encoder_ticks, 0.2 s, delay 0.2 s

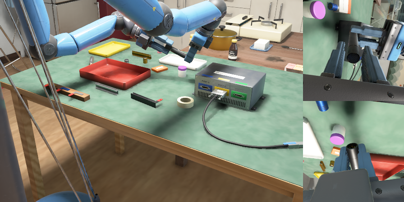R joints -15 46 47 26 -94 68, 635 35 105, -13 42 -90, -79 -59 -16, 19. L joints 6 2 102 55 -66 -162, 579 101 140, 60 -69 -41, 12 -43 90, 32. Torso joints 648. Base. Camera -174 -927 541, 49 75 -45, 84 -55 0
1877,2568,2587,2348,981,2819,19,2117,2070,3210,2674,1299,209,32,648,0,0,2048

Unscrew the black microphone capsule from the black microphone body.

1878,2568,2587,2349,980,2819,0,2118,2070,3210,2674,1299,210,0,648,0,0,2048
